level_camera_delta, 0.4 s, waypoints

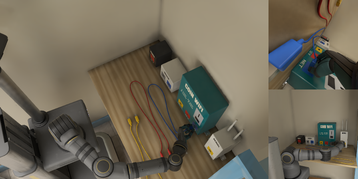R 236 1366 436, 84 33 43, -46 0 89, 0, tips 15 38 102, 14 61 106, 5 38 53. Base. Camera 2254, -3 90 43, 100 4 0

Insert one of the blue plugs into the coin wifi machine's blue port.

R505500504500500500500t501512494i501485497m500500500 B500500500
